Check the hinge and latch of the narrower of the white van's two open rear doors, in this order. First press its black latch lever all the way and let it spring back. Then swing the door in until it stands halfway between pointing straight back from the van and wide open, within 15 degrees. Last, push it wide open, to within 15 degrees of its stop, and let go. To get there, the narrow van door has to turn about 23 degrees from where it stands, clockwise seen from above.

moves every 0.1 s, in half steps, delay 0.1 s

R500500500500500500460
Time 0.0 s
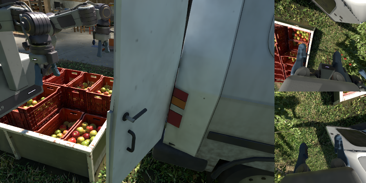C529 R424564379500600500525500597072e366520358 L462555440500600500476500403072e402526441

R503504495504504502460
R509510485512512506460
R516520472523524510460
R525528460534536514460
R532534450542544518460
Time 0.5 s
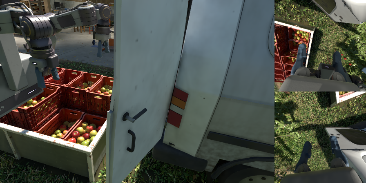C529 R425567376497600508533493594045e368521353 L462555440500600500476500403072e402526441

R535538444547548521460
R537538440550550522500
R539538439550552522500
R539538439550552522500
R542538440550552522500
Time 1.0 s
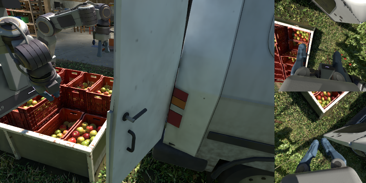C529 R433574364491589544566472570001e380531328 L462555440500600500476500403072e402526441

R542538440550552522500
R540538438552552521500
R540538438552552521500
R542536437550552522500
R543536436550552522500
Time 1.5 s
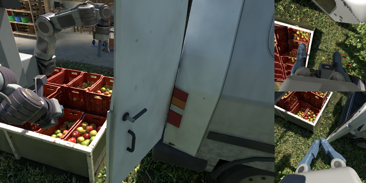C529 R442583352501565576590467528000e382551306 L462555440500600500476500403072e402526441

R543536436550552522500
R542536434550552519500
R544536433550552519500
R543536436549550520500
R542534437549548520500
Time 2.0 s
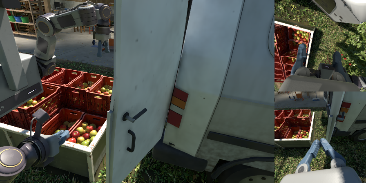C529 R452590338525537590596481481000e377572294 L462555440500600500476500403072e402526441

R537530446542542518500
R528522455533534513500
R519514472521522507500
R510506487
R505502496
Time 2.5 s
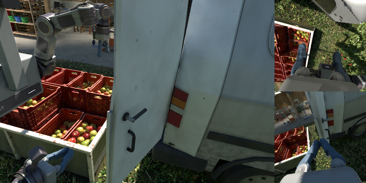C529 R458596328544518588589499455000e372586290 L462555440500600500476500403072e402526441

hold
hold
B500500501
B503497507
B508491518
B513486531
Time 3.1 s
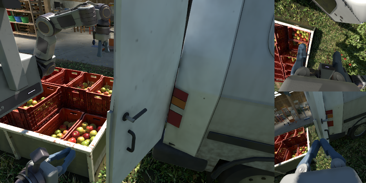C529 R460596329544517588590500455000e372587290 L462555440500600500477500403072e402526441

B518481543
B522476553
B526472562
B529470569
B532468574
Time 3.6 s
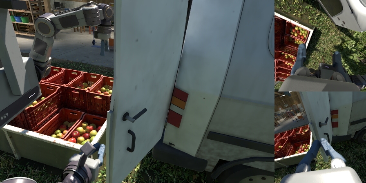C529 R481596336526518595596500473000e400587282 L462555446500600500496500400072e403526436

B533467576
B534467577
B533467576
B531468573
B529471568
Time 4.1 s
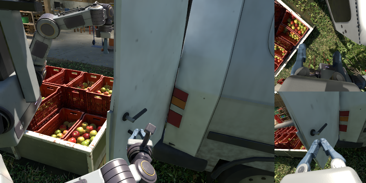C529 R511596356498517598600500502000e447587281 L462555456500600500524500403072e407526429

B526474561
B522477552
B517481542
B512487530
B507492518
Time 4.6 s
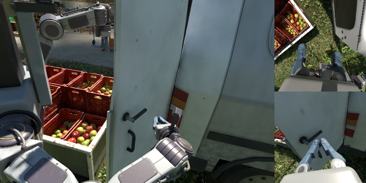C529 R527596374479518596598500522000e483587288 L459555462500600500543500410072e411526425

hold
hold
hold
hold
hold
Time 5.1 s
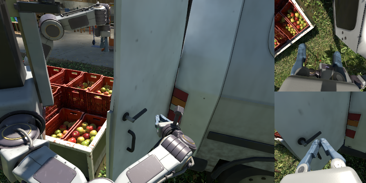C529 R528596376477517596597500523000e487587290 L459555462500600500545500411072e412526424

R494504518500498500500 L504508502499504496460
R487506538500496500500 L505518503499510488460
R476510567500492500500 L509532508498516481460
R471514586500490500500 L511542507497522477460
R466516600500488500500 L513548507496526472460e428494602
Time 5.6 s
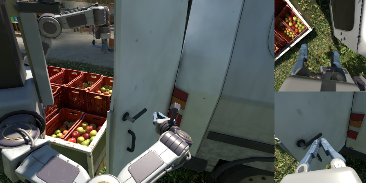C529 R526597383474518595596500526000e489588293 L460559463507600499539496408058e409525428

R466518603500488500500 L513548507497530470460e417506621
R463518602500488500500 L515546506497530467460
R465520598500490500500 L518546506496530465464
R471520586500492500500 L518548506494530464500
R479524567500494500500 L516550508494532464500
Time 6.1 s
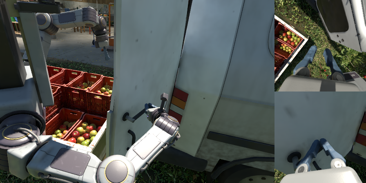C529 R518601404466517592594500535000e493590307 L463570465528596493517488402014e393526451

R486530544500496500500 L516552508496532465500
R493538523 L516552508494530467500e456566577
R497542510 L518554506494530467500
R500542503 L515554506494530467500
R499540498 L515552506494532467500
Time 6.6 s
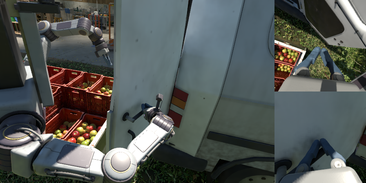C529 R516608412463517591593500537000e494593314 L467581467548586482491484402000e382539468

R496542495 L514554505494530467500
R494542492 L512554506494530467500
R493542491 L512554506494530467500
R490542487 L512556506494532467500
R489538486 L512556506494532467500
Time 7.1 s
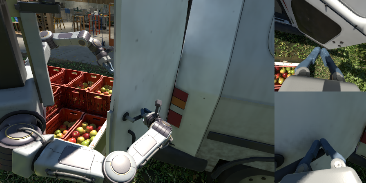C529 R516615411464517592593499537000e494596314 L470591468562571467466487407000e376552478

R489536483 L511556504495532468500
R489532483 L509556505495530468500
R486528483 L507554505495528468500
R486526483 L505550503495526471500
L504542502496522475500
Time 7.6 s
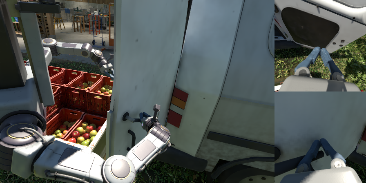C529 R515620410464517592593499537000e493598313 L473602470568555451444495417000e375563482

R490516487 L501532502496518482500
L499520498
hold
hold
hold
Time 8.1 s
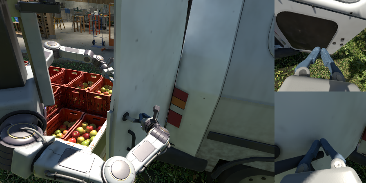C529 R514621409464518592593499537000e493599312 L474607471567547443436500423000e376568484

L495502497500500500500
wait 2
R497500492 L496504495
R502486499
R504464505
R506450508
R505438506
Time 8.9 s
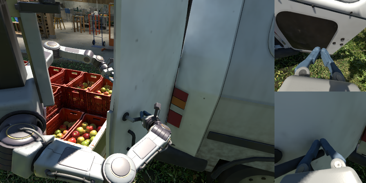C529 R515616411464518591593500537000e493597313 L474607470568547443436500423000e377568484

R502434503
R500428503
R496428501
R486438501
R474456503
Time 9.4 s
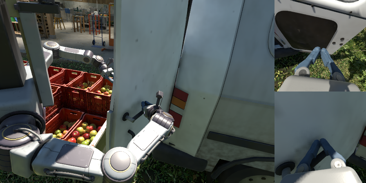C529 R515602411464518591593500537000e494591314 L473607470567547443436500423000e376568484

R465476507
R461490512500504500500e496518488
R456496525500508500500
R449500535500514500500
R433500547501516502500
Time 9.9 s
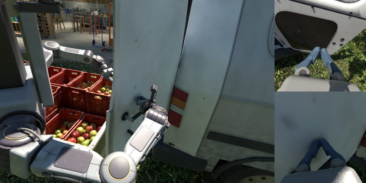C529 R509598414467518593594500534000e494592311 L474607470567547443436500423000e377568484

R423500558501520502500
R424500562501522502500
R425500564501522502500
R428500567501522502500
R430500570500522500500
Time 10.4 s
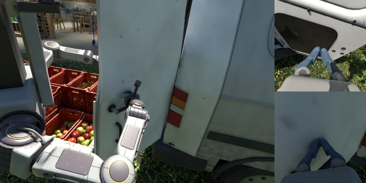C529 R494598425482518597598500518000e493597313 L473607470567547443436500423000e377568484

R435500569500520500500
R441500564500518500500e496516566
R452500553500514500500
R465500540500512500500
R480500523
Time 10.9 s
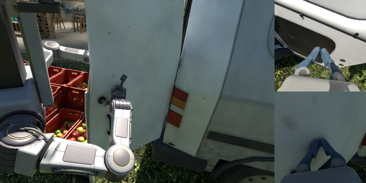C529 R482598438496518598600500504000e493601325 L473607470567547443436500423000e377568484

hold
hold
hold
R508500484
R517498464503500500500
R528496435 L500500500
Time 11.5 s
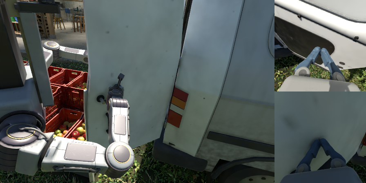C529 R480598440499518598600500502000e492601327 L473607470567547443436500423000e377568484

R538494412504502499500 L502500499
R543492396504502499500 L509500488
R548492386506504501500e480496381 L517500474
R549490381506502501500e471494378 L527500456
R549490381507502499500 L532500447
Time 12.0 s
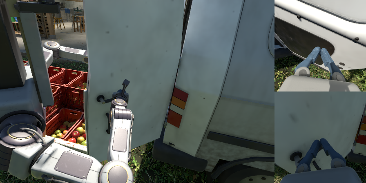C529 R488596422500515599600500500000e492600308 L475607469568547443436500423000e377567484

R548490379 L532500444
R546492380504502499500 L532500447
R542490378504502499500 L529500452499498498500
R541492377507502499500 L527500453499494498500
R535492376507502499500 L531500448499490498500
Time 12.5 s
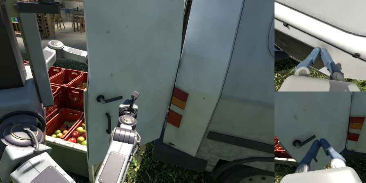C529 R499594396502511599600500498000e482595283 L481607458568547443436500423000e384566483

R533492373507502499500 L541500432499488498500
R530494370506504498500 L551500419498488497500
R525496369506504498500 L557498417498486497500
R516498371507504499500 L560498418498484497500
R509498371507502499500e420430463 L564498419499484498500
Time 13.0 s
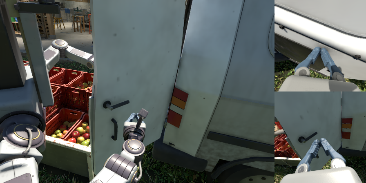C529 R505593370505506600600500495000e465584265 L490607445573546449443500418000e392564481

R505498374507502499500e432436475 L567500420498484497500
R504498382e441448483 L571500422499484496500
R503498404504502499500 L576500425499484496500
R502500428 L579498428499484498500
R502500458 L581498434499484498500
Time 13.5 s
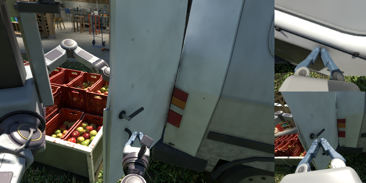C529 R507593345507502600600500493000e451572259 L504607429579544458453500412000e408561475

R502500480503500500500 L583498437498484497500
L586498441499482496500e578514437
L587500445499482496500e574518432
L581498452500484497500
L575498459500486497500
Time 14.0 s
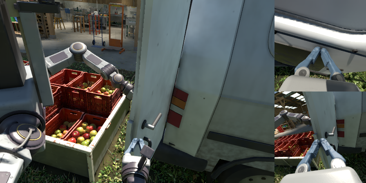C529 R507593340507500600600500493000e449571259 L522607417585542467464500407000e425562462

L561498470499488498500
L545498480499490498500
L527500489
hold
hold
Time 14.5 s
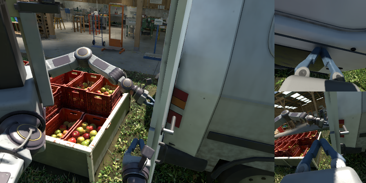C529 R507592340507500600600500493000e449572259 L534607410587541474471500404000e435565451

hold
hold
R500500500500500500540 L487492505500500500540
R500500500500500500540 L466484511500500500540
R500500500500500500540 L439470520500500500540
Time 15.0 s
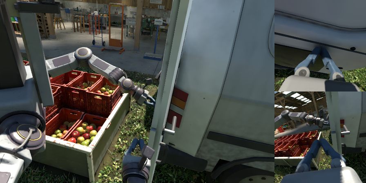C529 R507592340507500600600500493001e449572259 L533606411588541474472500404000e434564451

R500500500500500500540 L420464524500500500540
R500500500500500500540 L410458527500500500540
R500500500500500500540 L410458527500500500540
R498500501500500500540 L424464524500500500540e437474546
R500500500500500500534 L442474517500502500539
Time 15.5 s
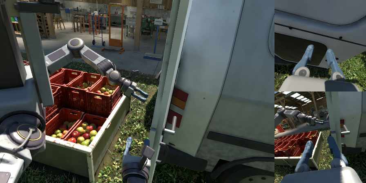C529 R507592340507500600600500493042e449572259 L516598416588540475472500404037e423556462

R500500500 L465484510
hold
hold
hold
hold
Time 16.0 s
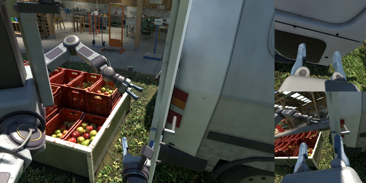C529 R507593340507500600600500493072e449572259 L510596417588540474471500404071e416554466

hold
hold
hold
hold
hold
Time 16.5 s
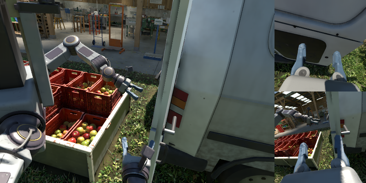C529 R507593340507500600600500493072e449572259 L510596417588540474471500404071e416554466

hold
hold
hold
hold
hold
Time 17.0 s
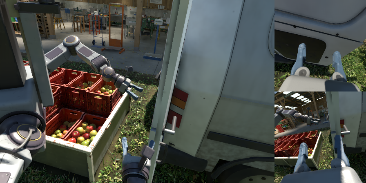C529 R507593340507500600600500493072e449572259 L510596417588540474471500404071e416554466

done
